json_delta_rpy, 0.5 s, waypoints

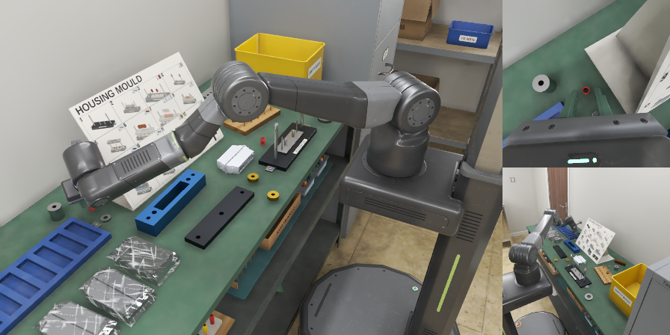R 723 454 40, 46 -27 -85, -50 -87 0, 30. Base. Camera -60 1014 761, 39 -71 -59, -88 -47 -2

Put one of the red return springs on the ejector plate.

{"arm": {"position": {"x": 9.0, "y": -5.4, "z": -15.7}}}
